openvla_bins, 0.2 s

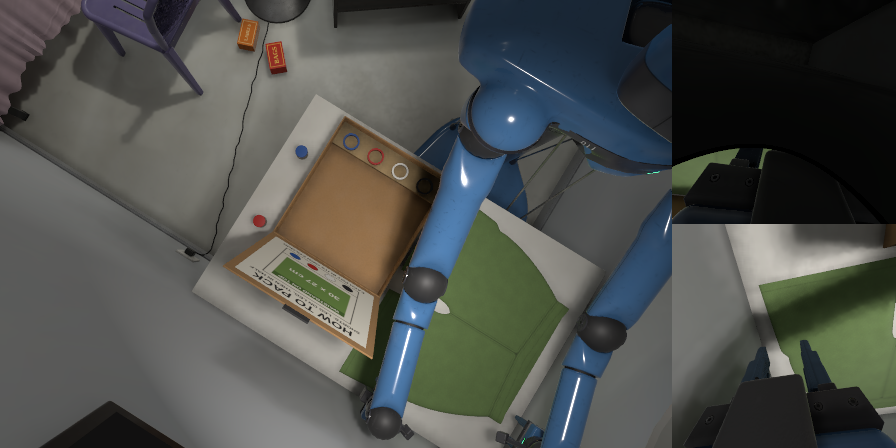R 105 443 1283, 0 5 100, 52 -85 4, 45. L 475 544 1278, 0 5 100, -53 85 -4, 47. Base. Camera 1445, 0 -5 -100

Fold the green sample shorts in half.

128 129 146 128 128 128 122 128 129 147 128 128 128 127 128 128 128
